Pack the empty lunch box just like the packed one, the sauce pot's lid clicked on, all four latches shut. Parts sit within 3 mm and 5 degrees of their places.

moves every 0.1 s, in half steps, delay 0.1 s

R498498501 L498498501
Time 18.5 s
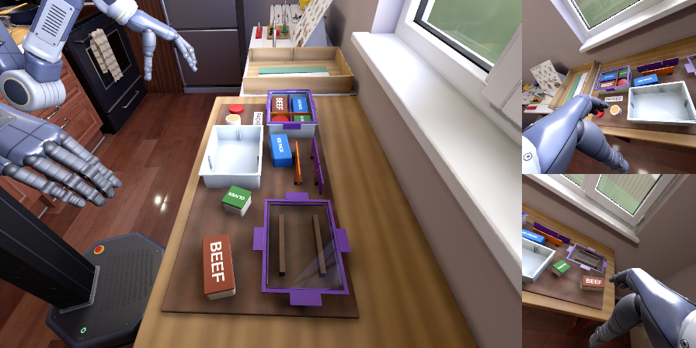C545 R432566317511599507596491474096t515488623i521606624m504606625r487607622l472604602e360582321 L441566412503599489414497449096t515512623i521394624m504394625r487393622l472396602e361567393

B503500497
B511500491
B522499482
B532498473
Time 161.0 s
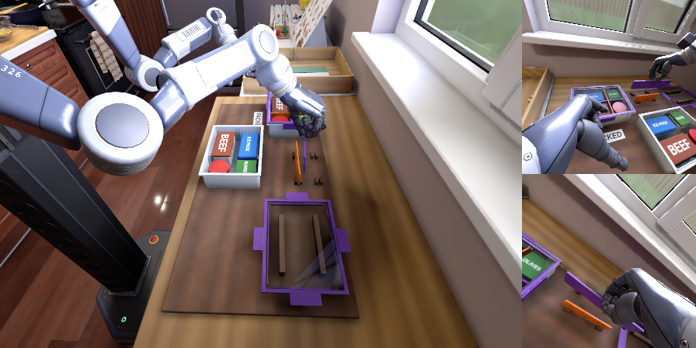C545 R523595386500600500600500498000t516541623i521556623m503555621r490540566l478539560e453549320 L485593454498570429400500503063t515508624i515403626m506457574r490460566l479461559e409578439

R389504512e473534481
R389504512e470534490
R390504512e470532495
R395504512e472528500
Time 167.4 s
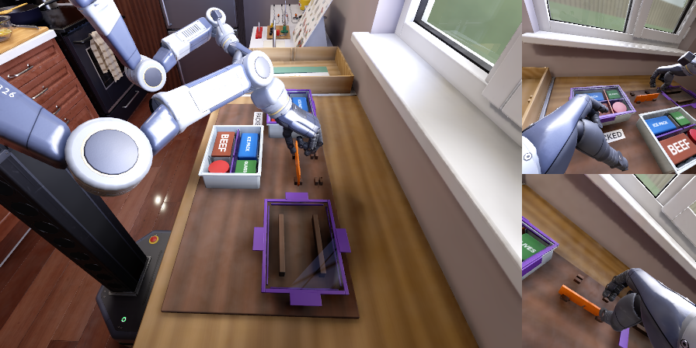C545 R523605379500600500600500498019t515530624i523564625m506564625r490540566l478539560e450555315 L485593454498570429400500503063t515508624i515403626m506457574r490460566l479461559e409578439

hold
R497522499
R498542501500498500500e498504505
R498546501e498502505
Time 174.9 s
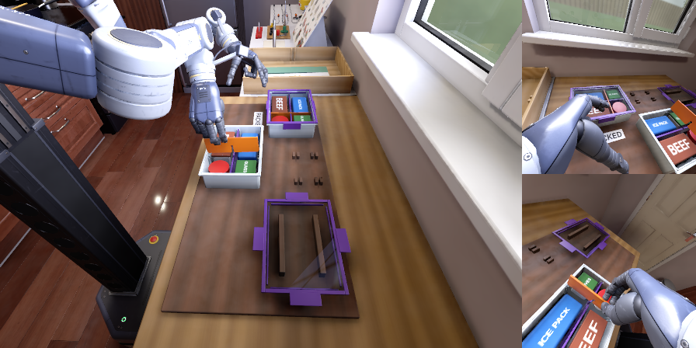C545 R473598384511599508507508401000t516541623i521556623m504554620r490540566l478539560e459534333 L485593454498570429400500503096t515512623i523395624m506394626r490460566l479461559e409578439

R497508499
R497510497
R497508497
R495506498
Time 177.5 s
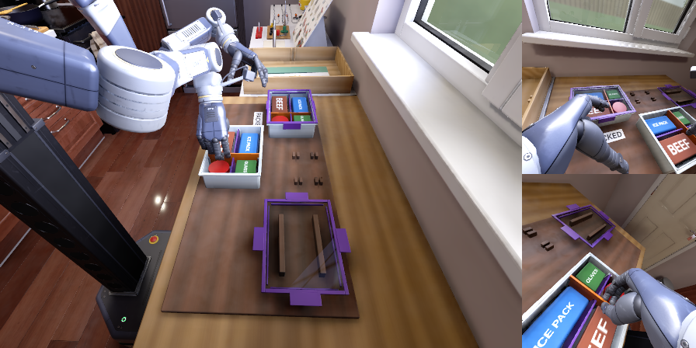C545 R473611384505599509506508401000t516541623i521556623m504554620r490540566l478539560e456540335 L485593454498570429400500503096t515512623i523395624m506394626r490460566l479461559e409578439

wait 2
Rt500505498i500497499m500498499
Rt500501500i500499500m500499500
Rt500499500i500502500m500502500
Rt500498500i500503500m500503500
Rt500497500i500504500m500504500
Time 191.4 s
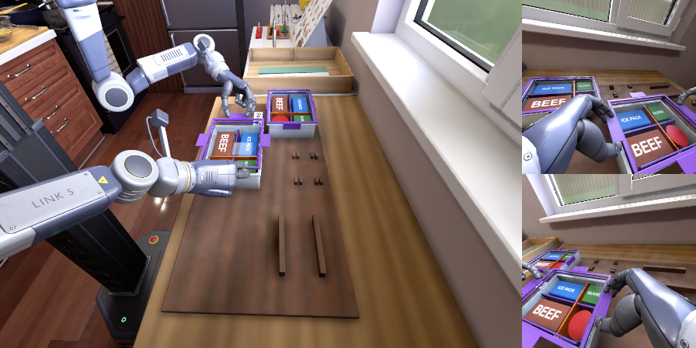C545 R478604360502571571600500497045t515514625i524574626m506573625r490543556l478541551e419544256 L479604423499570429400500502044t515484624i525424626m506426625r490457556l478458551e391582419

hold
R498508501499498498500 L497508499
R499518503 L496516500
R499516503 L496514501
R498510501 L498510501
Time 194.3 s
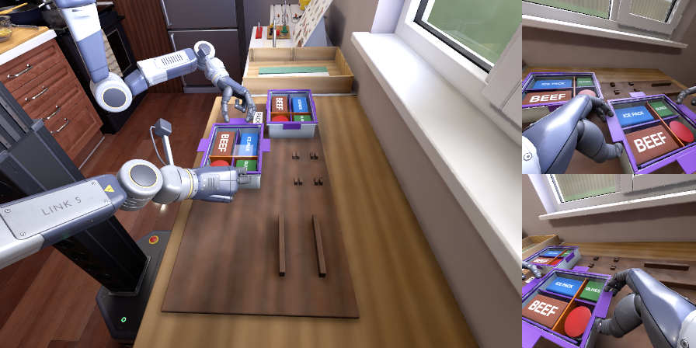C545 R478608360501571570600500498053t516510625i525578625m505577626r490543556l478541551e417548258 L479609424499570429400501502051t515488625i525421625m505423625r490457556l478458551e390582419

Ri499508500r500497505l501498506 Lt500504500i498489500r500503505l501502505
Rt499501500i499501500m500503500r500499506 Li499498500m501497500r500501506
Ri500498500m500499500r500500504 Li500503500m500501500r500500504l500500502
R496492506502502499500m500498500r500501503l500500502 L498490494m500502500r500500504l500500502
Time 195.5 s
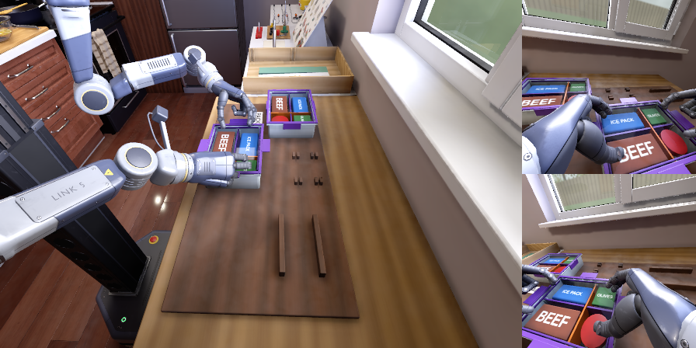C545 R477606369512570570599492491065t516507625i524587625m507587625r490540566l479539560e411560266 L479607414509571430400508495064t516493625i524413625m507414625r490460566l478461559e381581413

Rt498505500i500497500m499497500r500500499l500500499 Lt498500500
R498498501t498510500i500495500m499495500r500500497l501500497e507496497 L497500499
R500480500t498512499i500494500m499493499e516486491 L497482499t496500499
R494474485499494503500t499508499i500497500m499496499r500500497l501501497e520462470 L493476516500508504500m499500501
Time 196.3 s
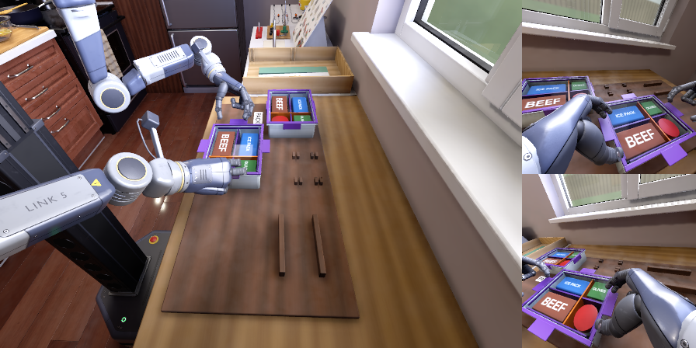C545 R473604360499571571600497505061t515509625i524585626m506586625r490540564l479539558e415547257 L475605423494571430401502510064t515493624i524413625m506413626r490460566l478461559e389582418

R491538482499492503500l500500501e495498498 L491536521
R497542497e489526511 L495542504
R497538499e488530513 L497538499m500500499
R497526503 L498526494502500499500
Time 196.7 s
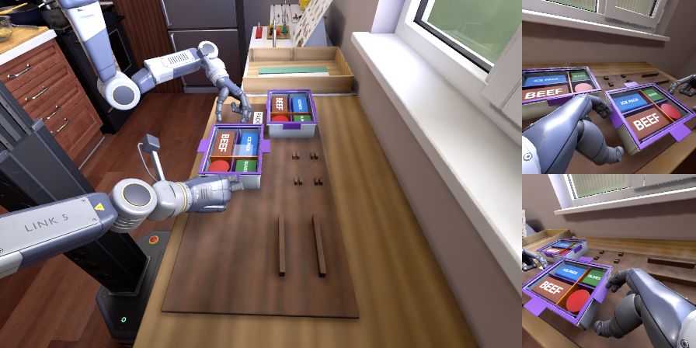C545 R471613356493571570599499511064t515507625i524586625m506586625r490540566l479539559e415544254 L473613427488570430401499516064t515492624i524414625m506413626r490460566l478461559e395582421

R498512512 L498512490
R500502515 L498504486
R498500516 L496502480
R496500517i501502500 L496502480
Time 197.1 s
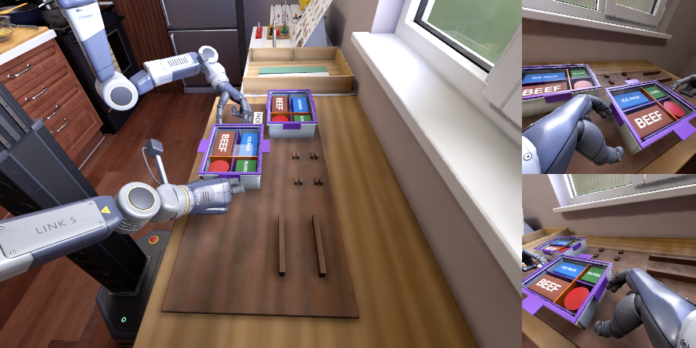C545 R472615357494571570599499510063t515507625i522584625m506586625r490540566l479539559e414548257 L473615426490571431401500515063t515492624i522415625m506413625r490460566l478461559e393582420

hold
Ri502503500
Ri503504500 Li503497501
Li504497501
Li504496501
Ri504505501
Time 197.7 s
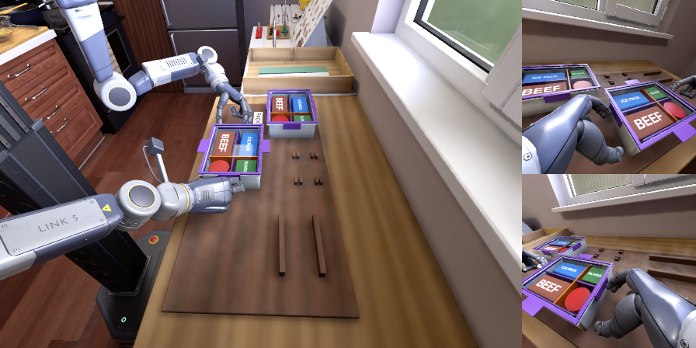C545 R472615358494571570600499510063t515507625i522584625m506586625r490540566l479539559e414548257 L473615426490571431401500514063t515492624i522416626m506413625r490460566l478461559e393582420

Li505495500
Rt500499500i504506501m500501501
R495494504t500491500i505516499m500510500 L496498495t500509500i506485499m500492500
R496488491t500489500i505521498m500511500 L497492508498506501500t500513500i507482499m500487500
R497464486i505521497 L501470513i507480498
R496438491i501509498 L501444508500504500500i504485497
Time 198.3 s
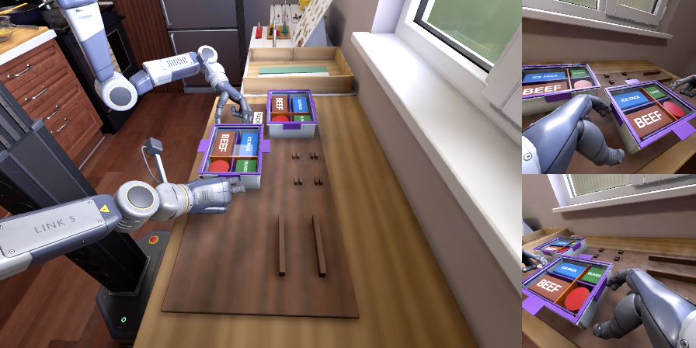C545 R471614357493571570599499510080t515500625i526597625m506594625r490540566l479539559e414547256 L473614427489571430401500515078t515499624i525405626m506407625r490460566l478461559e394582421

R491434516495504493500i497496501 L509434490506508504500i499495499
R486448546486512486500i496492502 L523444465512512508500i496505501
R484464569482516481500i497493502e519556542 L534460445517516510500i495508502
R484478578480516478500e520580565 L542476433522520513500i497507501
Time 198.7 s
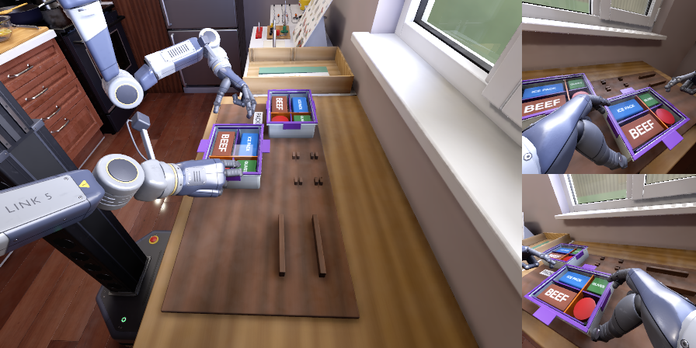C545 R470602360499575567600495507088t515496625i525601625m506597625r490540566l479539560e417543254 L476602424483574435402496521093t515506624i527394624m506401625r490460566l478461559e398582424

R484484579480518476500e515594587 L545486430523520514500
R484486578480518476500i500499500 L544488428524518516500
R482486578480516476500 L542486427523518514500
R482486578479516474500 L543488429525516514500
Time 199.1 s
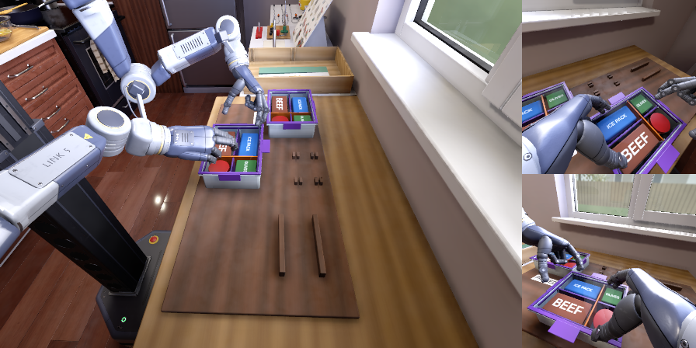C545 R468598377521582553597478496087t515496625i524598626m506597625r490540566l479539560e420562272 L485599409465580452408480533090t515505624i524401625m506401625r490460566l478461559e409580429

R483504561481512480500 L532504446520512511500
R487528538488508487500 L517528467511508506500
R493538520495504493500 L507540484
R496538506 L500538494
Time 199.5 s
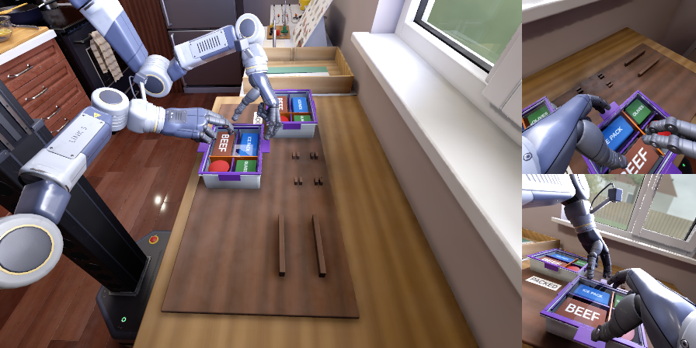C545 R465600390537584539593463492086t515496625i524597626m506597625r490540566l479539560e415575293 L492600398453582468414466538090t515506624i524401625m506401625r490460566l478461559e422576429

R497536499 L497536499
R499536498 L498534501500500500500
R504526499 L494524500
R511508500 L485510500
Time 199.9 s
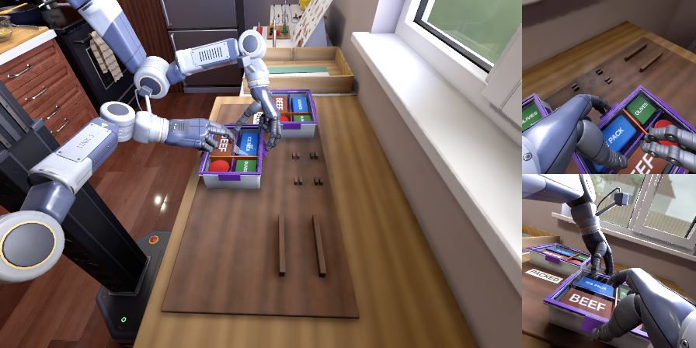C545 R465608391538584539592462491086t515496625i524597626m506597625r490540566l479539560e414576295 L492609397453582468414466539090t515506624i524401625m506401625r490460566l478461559e420577429

R514500498 L481500501i499500501
R514498498 L478498500
R516498498t501504500 L478498498i500504502
R516498498 L478500498i500507502m501503501
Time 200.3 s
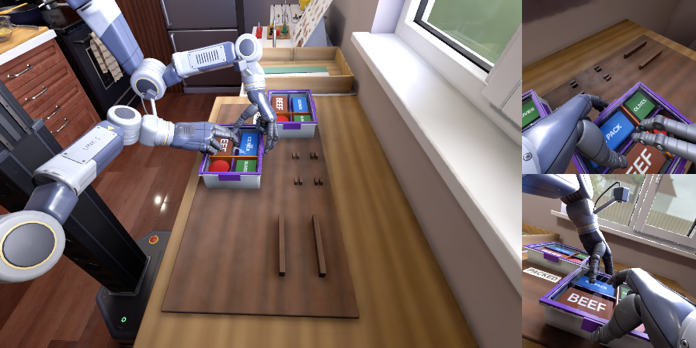C545 R468609391538584539592463492091t515492624i524597626m506597625r490540566l479539560e414576295 L490610398454583468414467538094t515506624i523396624m506398625r490460566l478461559e417578428

R514498497t501509501 L480500499i500510502
Rt501512502 Li501513503m501508501
Rt501513502 L486502497i501516504m501510502
Rt501515502 Li501518504m501512501
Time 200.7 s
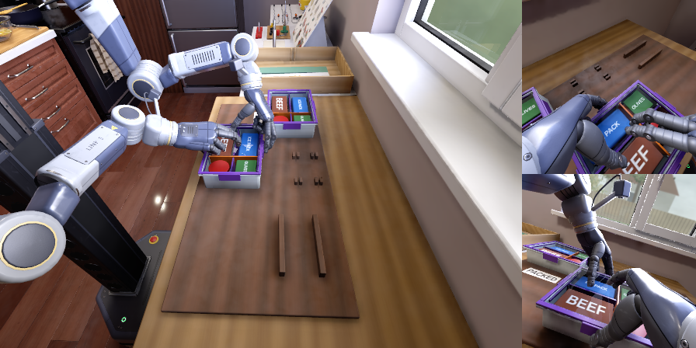C545 R469609391536585539593464492094t515489623i524597626m506597625r490540566l479539560e414576295 L488610398455583468413467537096t515505624i523391623m506394624r490460566l478461559e415579428

Rt501516502 Li501519504m501513501
Rt501518503 Li500521504m501514501
Rt501518502 Li500522504m501514501
Rt501520502 Li500523504m501515501
Rt501520503i500502500m500502500 Lt500501501i500523505m501514502
R502496495t501512503i500509498m500509500 L492500497t500507499i500520506m502508503
R490494496 L507498495m502506503
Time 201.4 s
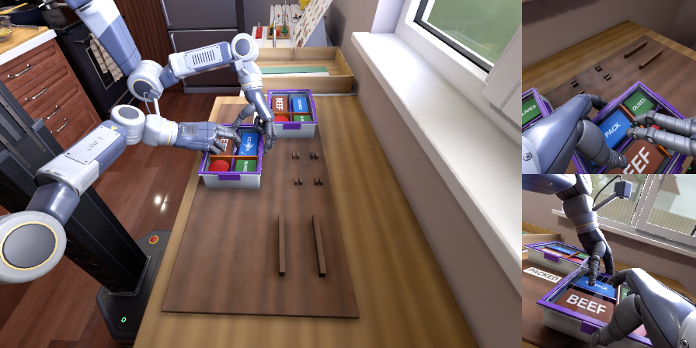C545 R469610391536585539593464493093t515490623i524598626m506598625r490540566l479539560e414576295 L489610398456583467413468537095t515506624i523395624m506397625r490460566l478461559e415579428

R479482496i500506499 L516486496i501515504
R475466497t500509503 L516470496i501510502m501500500
R481446495t500504501 L511446500498500501500i501504501m499493498
R490426491503500501500t500498500 L503422507497498499500i501499500m499491498
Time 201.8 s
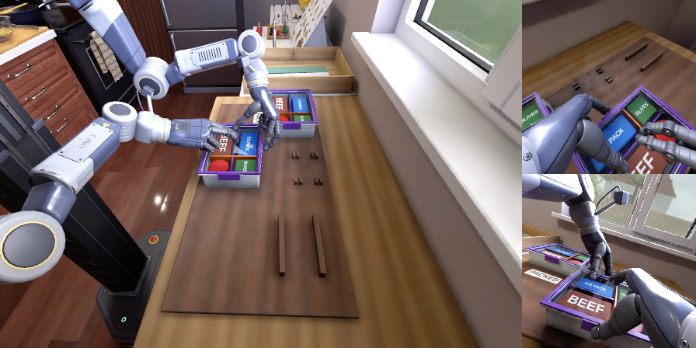C545 R465606391538584539592462491093t516499626i524607624m506606625r490540566l479539560e414576294 L492607398454583468414466538092t515512623i524408628m508403628r490460566l478461559e420577429

R508430467507498508500t499490498 L496426532491492495500i500489498
R524452432515496516500t499489497 L487450564483484490500i500486496
R534470409521494520500 L480470584479478485500i499488497
R536480402522494523500t500496499 L477478587477476486500
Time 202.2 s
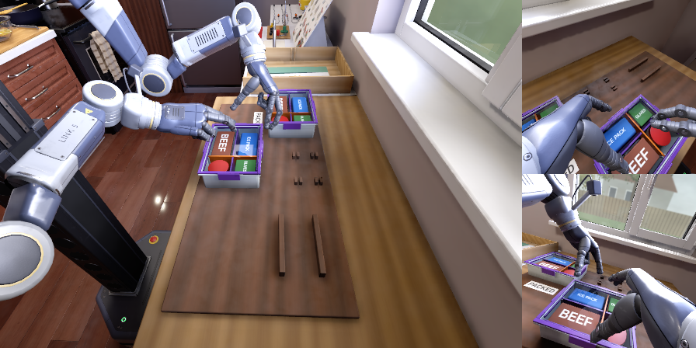C545 R467592383532584544594469491096t515492624i524606624m506606625r490540566l479539560e417571285 L492593405460582459410473534096t515512623i524403627m507394626r490460566l478461559e420577431

R535486400522492523500e490400379 L477482587477476486500i500494498
R535486400523492521500e481384387 L475484588479476485500i500498499
R534486402523492519500 L476484585480476487500
R534486409520490518500 L477486578481476486500
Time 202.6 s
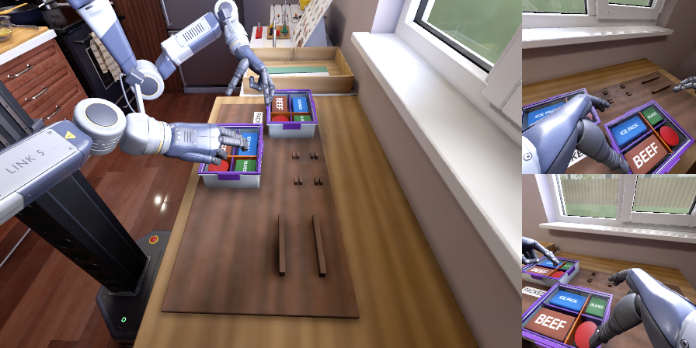C545 R475588361516578560599486492096t515488623i524606624m506606625r490540566l479539560e416549258 L488588424479577440402489519096t515512623i524394624m507394626r490460566l478461559e411580431

R530488425519492514500 L483490565485480489500
R521490446514494509500 L489492548489486494500
R511494468509496505500 L491496527494492496500
R504496488503498503500 L496498510
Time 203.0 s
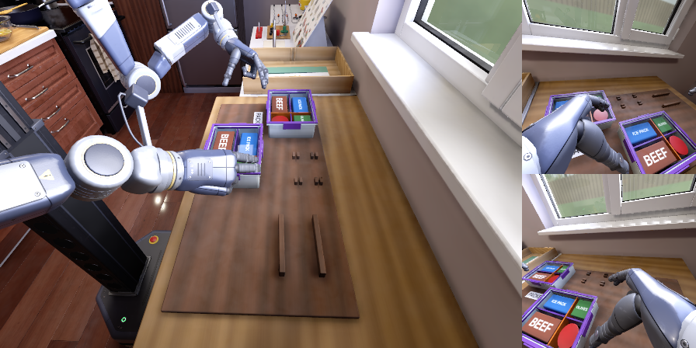C545 R481586345504570571600498497096t515488623i524606624m506606625r490540566l479539560e413526246 L485585438496570429400499505096t515512623i524394624m507394626r490460566l478461559e408580431

hold
hold
hold
hold
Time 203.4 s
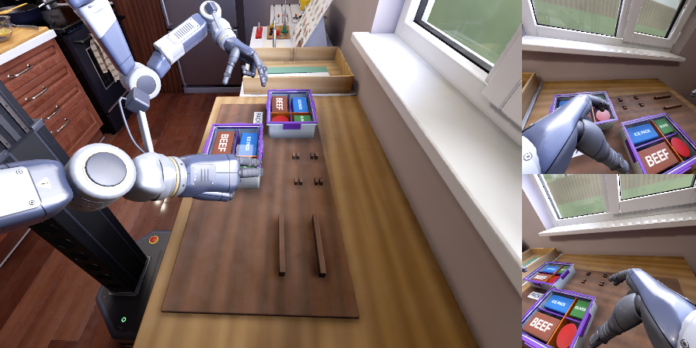C545 R482585343502569572600500498096t515488623i524606624m506606625r490540566l479539560e414523246 L485585439497570428400500503096t515512623i524394624m507394626r490460566l478461559e408580431

hold
L499500498
hold
hold
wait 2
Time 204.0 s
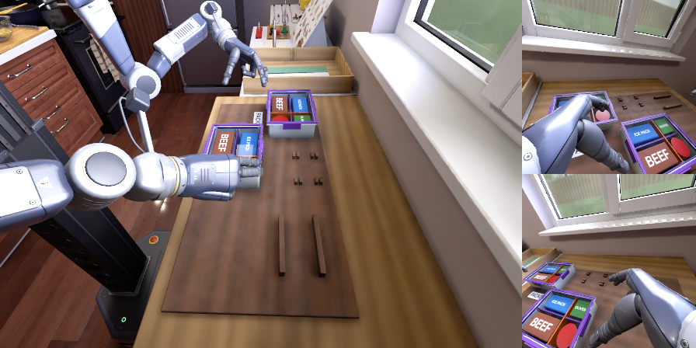C545 R482585343502569572600500498096t515488623i524606624m506606625r490540566l479539560e414523246 L485585439497570428400500504096t515512623i524394624m507394626r490460566l478461559e408580431

hold
hold
hold
hold
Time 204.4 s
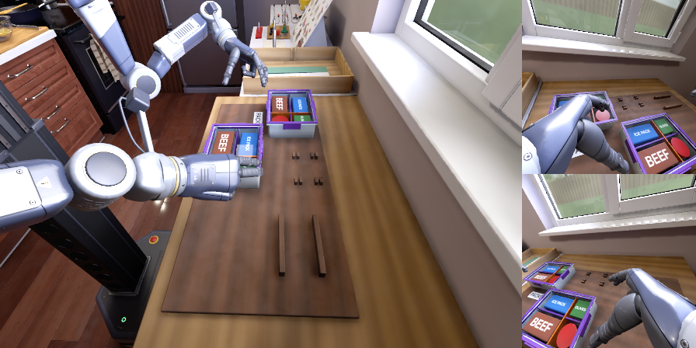C545 R482585343502569572600500498096t515488623i524606624m506606625r490540566l479539560e414523246 L485585439497570428400500503096t515512623i524394624m507394626r490460566l478461559e408580431

hold
hold
hold
hold
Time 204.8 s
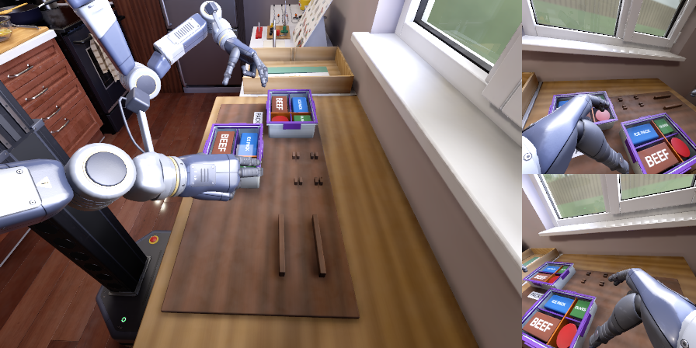C545 R482585343502569572600500498096t515488623i524606624m506606625r490540566l479539560e414523246 L485585439497570428400500503096t515512623i524394624m507394626r490460566l478461559e408580431

done
